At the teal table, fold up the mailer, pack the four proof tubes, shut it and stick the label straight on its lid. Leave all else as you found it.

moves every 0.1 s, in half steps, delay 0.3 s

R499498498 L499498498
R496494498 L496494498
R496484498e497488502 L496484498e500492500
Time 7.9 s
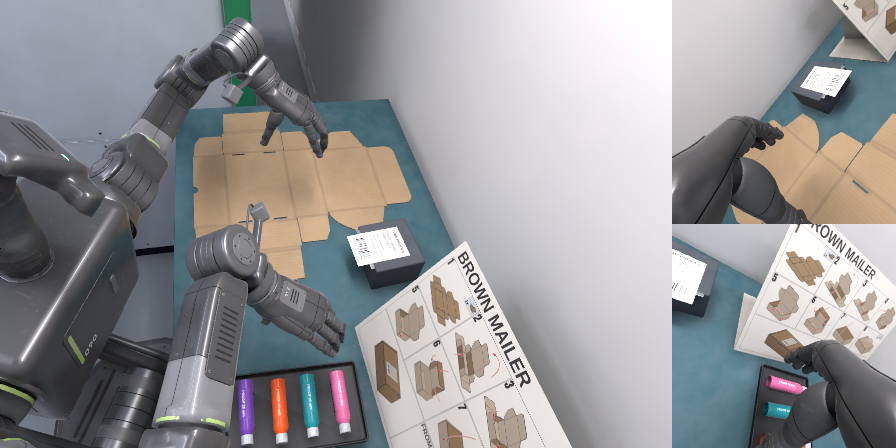C552 R503669324500600500599500485096t515488623i521606624m504606625r487607622l472604602e472626249 L494657418500600500401500516096t515512623i521394624m504394625r487393622l472396602e427658465

R496472498e492474503 L496472498e498480501
R496460498500500497500e488462504 L496460498500500497500e496468501
R496452498e485458504 L494450499e497460500
R496450498e486458505 L496450498e500458500
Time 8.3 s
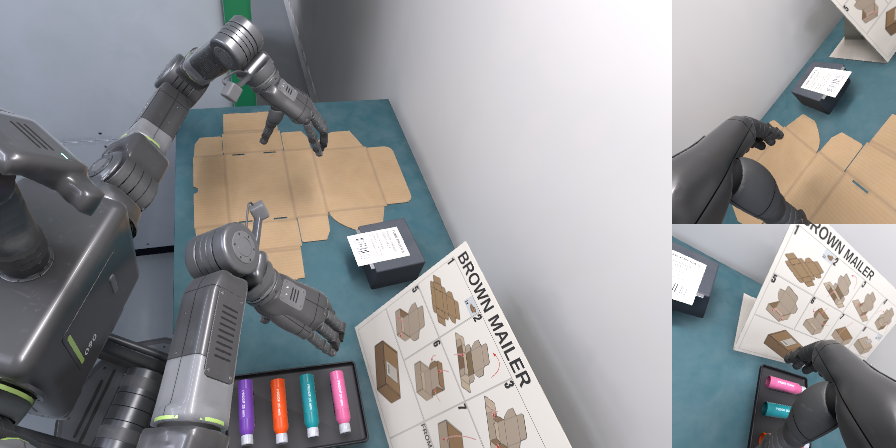C552 R503669324500600500599500485096t515488623i521606624m504606625r487607622l472604602e471625249 L493656418500600500401500516096t515512623i521394624m504394625r487393622l472396602e427657465

R499462498e491464504 L498462497e497464500
R499466498e491466504 L499466498e494466502
R499466498e491464504 L499464498e493462500
R499462498e490462503 L499462498e493460500
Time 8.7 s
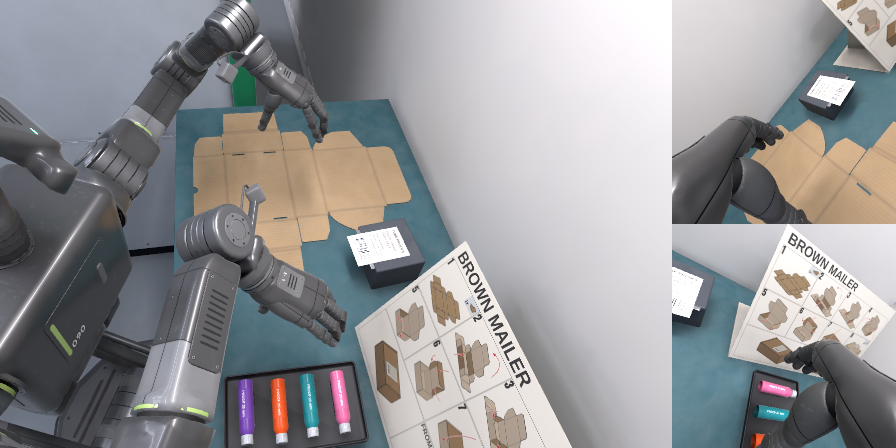C552 R502658324501600500599499485096t515488623i521606624m504606625r487607622l472604602e468617249 L493646418501600500401501516096t515512623i521394624m504394625r487393622l472396602e427649465

R499462498e491462504 L499462498e493460500
R498462497e491462504 L499460498e493458500
R499462498e491460504 L499460498e493456500
R500462497e491460504 L499460496e493456500
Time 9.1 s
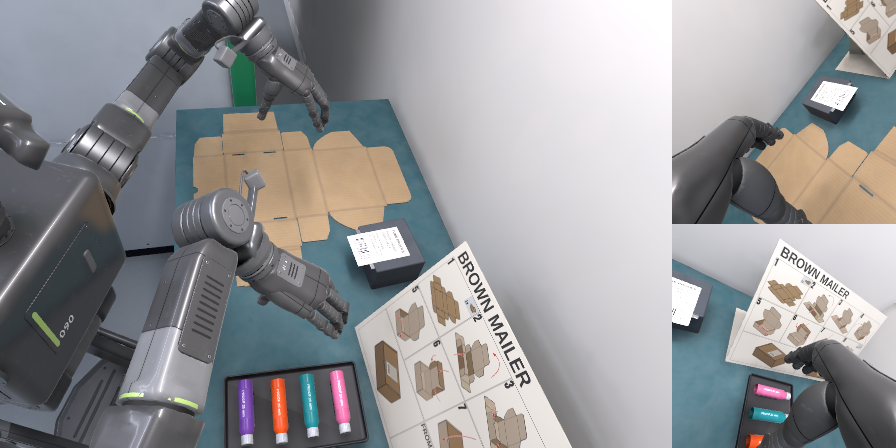C552 R503651325501600500599499485096t515488623i521606624m504606625r487607622l472604602e466610249 L493640418501600500401501516096t515512623i521394624m504394625r487393622l472396602e426642465

R500464497e492462503 L499462496e491460502
R499464498e492462503 L500462497e493460500
R499462498e492462503 L499462498e493460500
R500460497e494460505 L499460498e494458502
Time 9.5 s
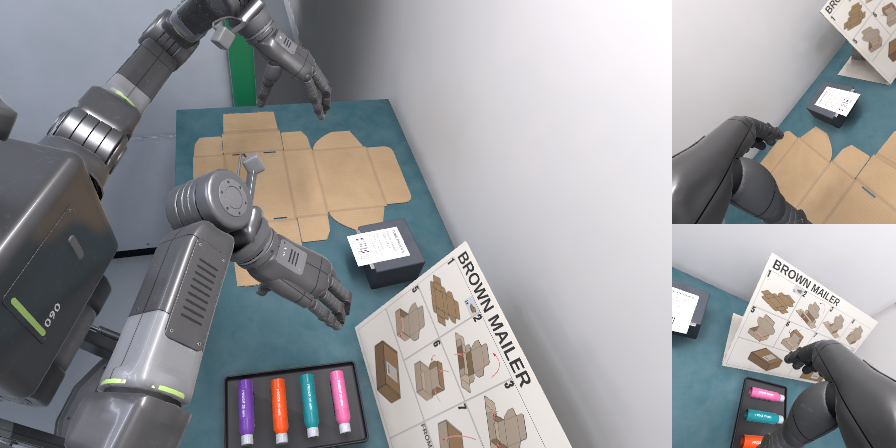C552 R503644325501600500599499485096t515488623i521606624m504606625r487607622l472604602e464602250 L493632418501600500401501516096t515512623i521394624m504394625r487393622l472396602e425632465

R500462497e495460504 L499460498e494458502
R500460497e495458504 L500458497500500500500e496454501
R500456497e495456504 L500454497e496452501
R500454497e495456504 L500456497e496452501
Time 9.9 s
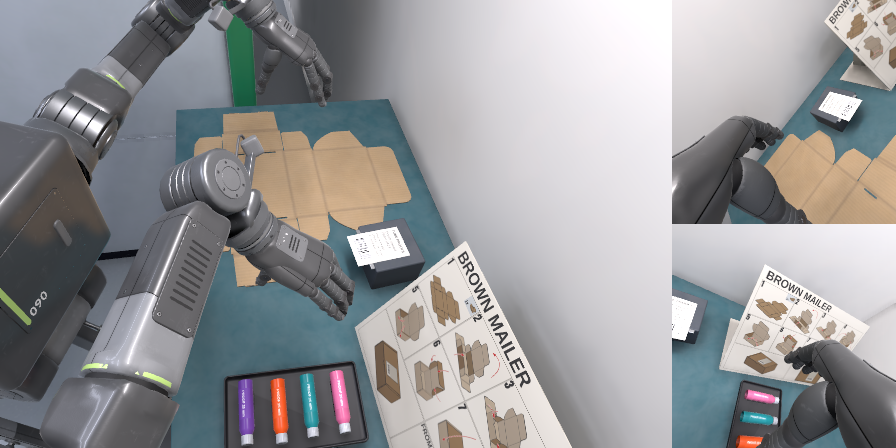C552 R503636324501600500599499485096t515488623i521606624m504606625r487607622l472604602e462594250 L493624418501600500401501516096t515512623i521394624m504394625r487393622l472396602e424624465

R499454498501500502500e495456504 L500454497e496452501
R499458498e498458504 L500458497e497454500
R500458497e498456504 L500456497e497454500
R500460497e498456504 L500458497500500500500e497456500
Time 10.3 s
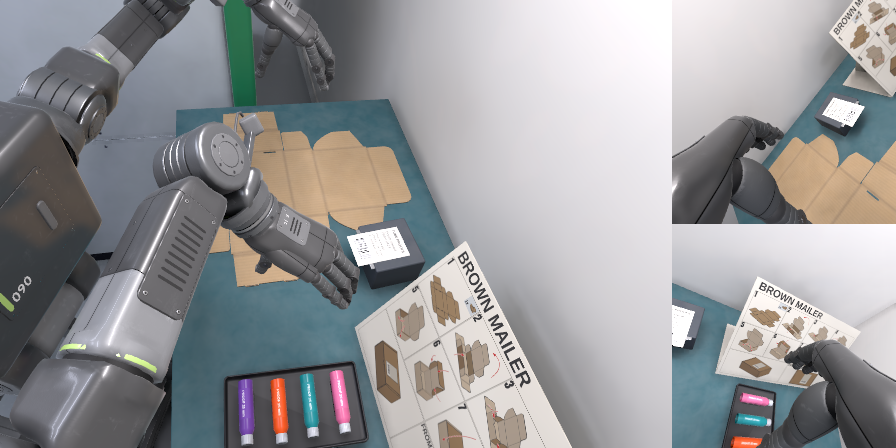C552 R503628324501600500599499485096t515488623i521606624m504606625r487607622l472604602e461585250 L493616418501600500401501516096t515512623i521394624m504394625r487393622l472396602e423614466

R500464497e500460503 L500464497e497462500
R498474497e502472503 L499474498e498474501
R498486497e502484503 L499484498
hold
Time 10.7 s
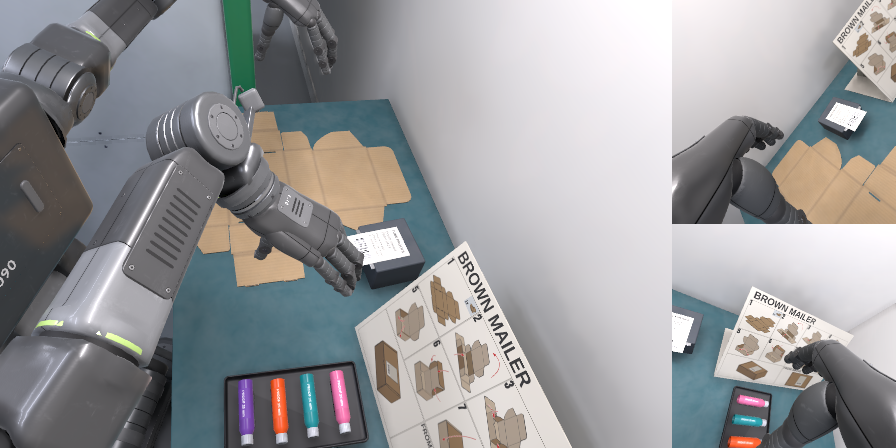C552 R503620324500600500599500485096t515488623i521606624m504606625r487607622l472604602e460576250 L493607418500600500401500516096t515512623i521394624m504394625r487393622l472396602e422604466

hold
R499496498
hold
hold
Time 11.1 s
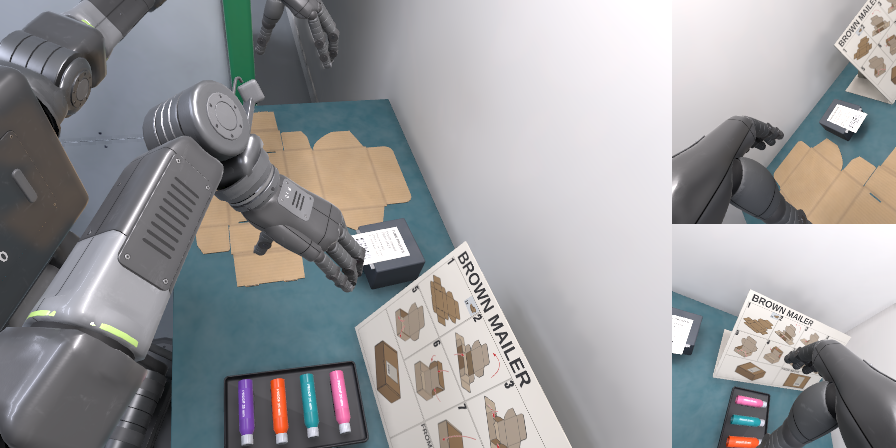C552 R503617324500600500599500485096t515488623i521606624m504606625r487607622l472604602e460572250 L494605418500600500401500516096t515512623i521394624m504394625r487393622l472396602e422600466

hold
L501498504500498500500
L505500516499494498500
L512504536495490496500
L518510554494486495500
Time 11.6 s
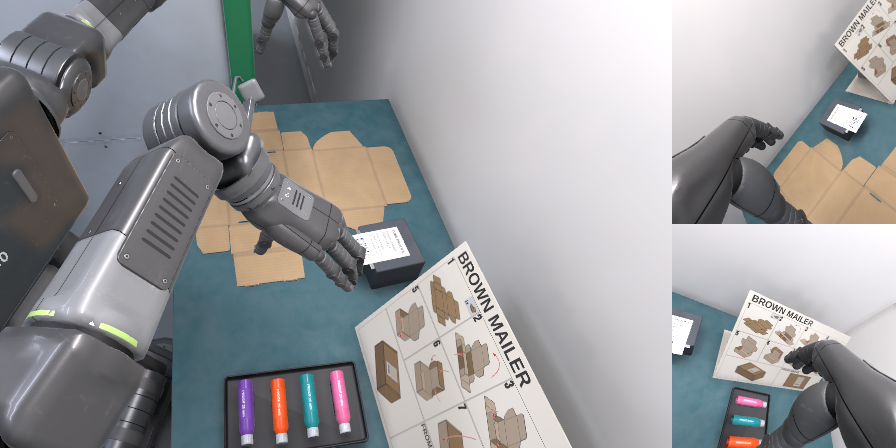C552 R503617324500600500599500485096t515488623i521606624m504606625r487607622l472604602e460573250 L494605418500600500401500516096t515512623i521394624m504394625r487393622l472396602e422600466

L524520572491480494500e492560499
L530532583489478496500e498574494
L535548586488476497500e509588486
L538568584487476500500e518596477
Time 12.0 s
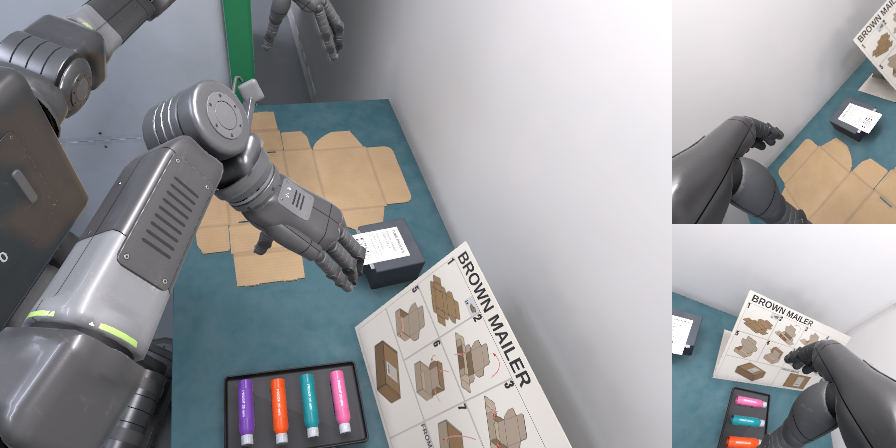C552 R503617324500600500599500485096t515488623i521606624m504606625r487607622l472604602e460573250 L497607427503600496400503508096t515512623i521394624m504394625r487393622l472396602e421605466

L544588575485476504500e528604467
L550606557486480508500e541604454
L559618528488486511500e556600441
L569624496491494514500e569592428
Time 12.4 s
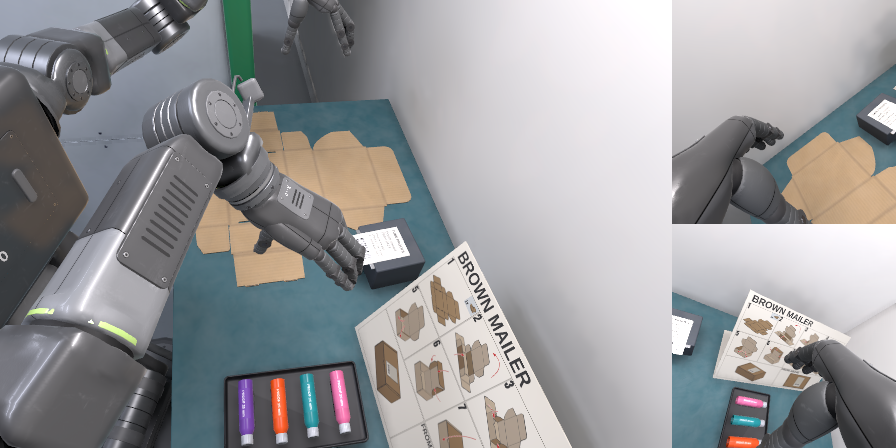C552 R503617325500600500599500485096t515488623i521606624m504606625r487607622l472604602e460572250 L504618444505599487401504491096t515512623i521394624m504394625r487393622l472396602e422622463

L578624461492500516500e580580417
L583614428494508519500e591566404
L586596398502514519500e597548397
L585572376506520518500e597528392
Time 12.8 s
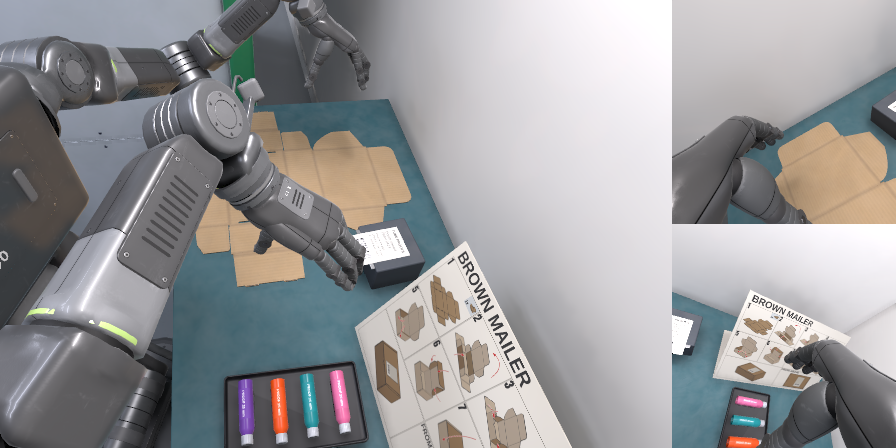C552 R503617325500600500599500485096t515488623i521606624m504606625r487607622l472604602e460572250 L517642448498598478402494483096t515512623i521394624m504394625r487393622l472396602e432641452

L579548366511524514500e592512393
L573524360513526510500e586496395
L560506367516526508500e575486404
L550488377518524504500e564478412
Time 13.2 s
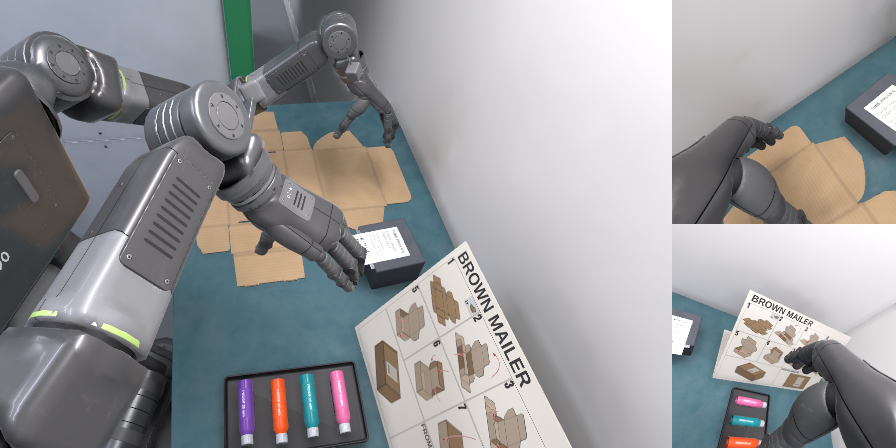C552 R504617324500600500599500485096t515488623i521606624m504606625r487607622l472604602e460573250 L534661428482596479402481493096t515512623i521394624m504394625r487393622l472396602e452652432

L538482394517522502500e551476424
L528478414516518501500e539476438
L519480436512514499500e528480454
L512484459507508500500e517486470
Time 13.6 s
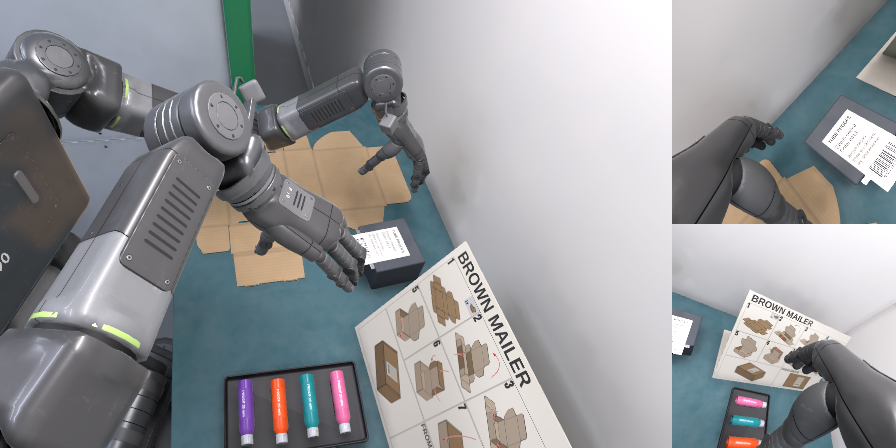C552 R503617324500600500599500485096t515488623i521606624m504606625r487607622l472604602e460572250 L546662402475597494404475508096t515512623i521394624m504394625r487393622l472396602e467649412

L503490480504504499500
hold
hold
hold
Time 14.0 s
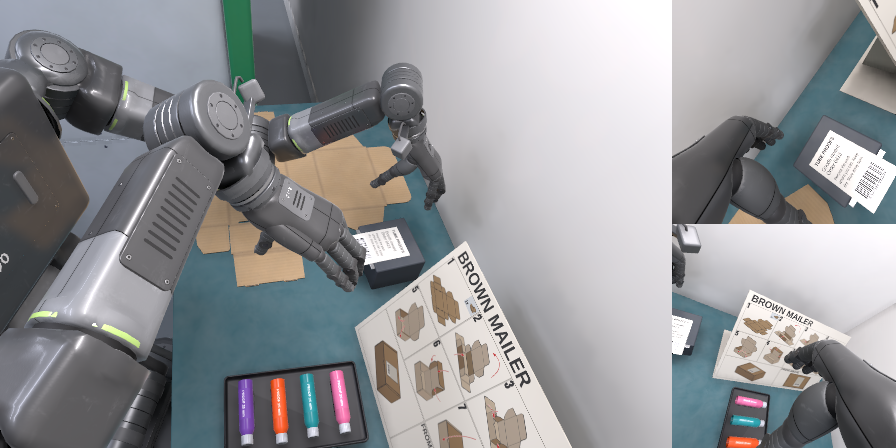C552 R503617324500600500599500485096t515488623i521606624m504606625r487607622l472604602e460572250 L550659391474596503405474515096t515512623i521394624m504394625r487393622l472396602e474645402

hold
L498496497
hold
L496494495
L495494496
hold
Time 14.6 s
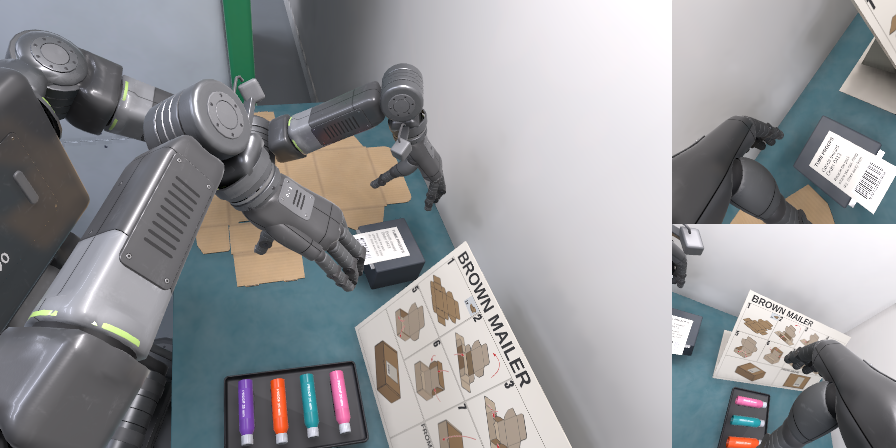C552 R503617324500600500599500485096t515488623i521606624m504606625r487607622l472604602e460572250 L550659391474597504405474515096t515512623i521394624m504394625r487393622l472396602e474645402

L496496498
hold
hold
B499501501
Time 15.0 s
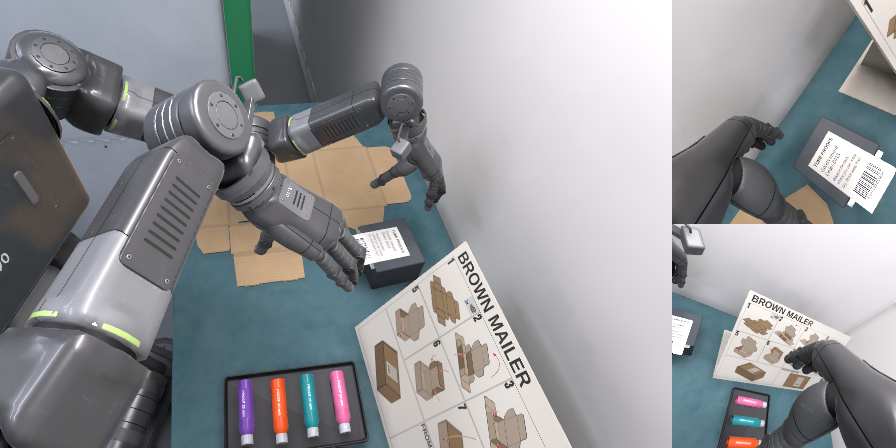C552 R503617324500600500599500485096t515488623i521606624m504606625r487607622l472604602e460572250 L550658391474597504405474515096t515512623i521394624m504394625r487393622l472396602e474645402

B493504506
B483511515
B472518525
B463523533
B455527540
B448532547
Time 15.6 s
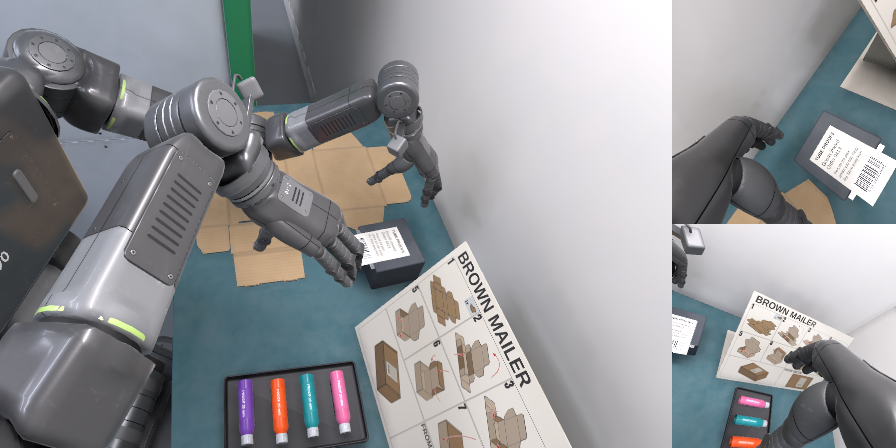C552 R502618327499600501599501487096t515488623i521606624m504606625r487607622l472604602e459572254 L547659395474596504404473513096t515512623i521394624m504394625r487393622l472396602e470645406

B444534550
B442534551
B443533550
B446532548
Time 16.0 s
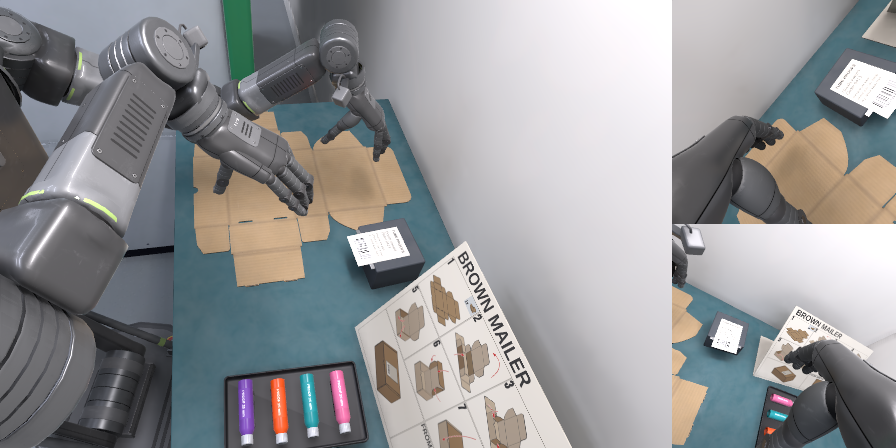C552 R484617354500600500600500498096t515488623i521606624m504606625r487607622l472604602e451572275 L521658426474597501403474502096t515512623i521394624m504394625r487393622l472396602e444646427

B452529543
L502498495 B459525537
L504498494500500500500 B468520529
B477515520
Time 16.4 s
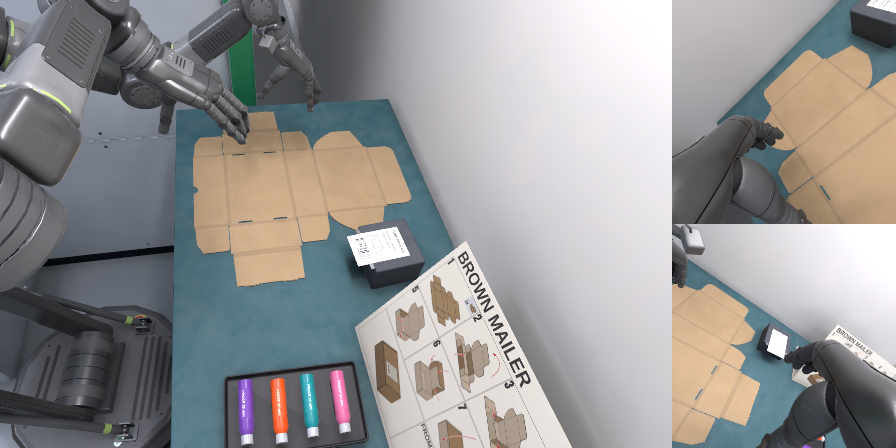C552 R460617382500600500599500511096t515488623i521606624m504606625r487607622l472604602e437572301 L488658457474597497404474489096t515512623i521394624m504394625r487393622l472396602e408645450

B488508511
hold
hold
hold
